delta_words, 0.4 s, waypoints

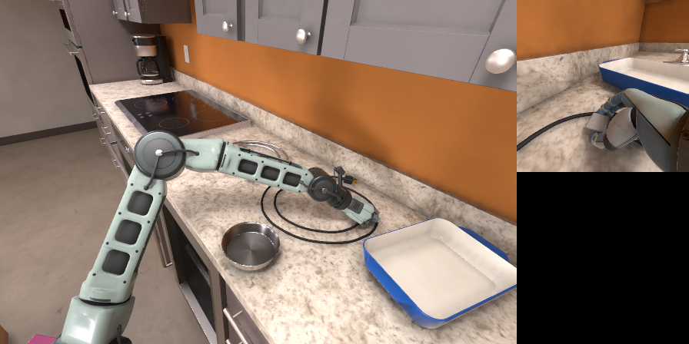R 350 535 615, 47 75 46, 74 -6 -66, 27, tips 13 20 104, 20 60 105, 6 59 105, -8 34 51, -18 33 46. Camera 550, 1 53 85, 100 -2 0

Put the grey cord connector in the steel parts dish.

R left 30 up 76 near 14 cw 8 tipleft 1 close 15t501514496i499492498m499493498r500501497l500501498
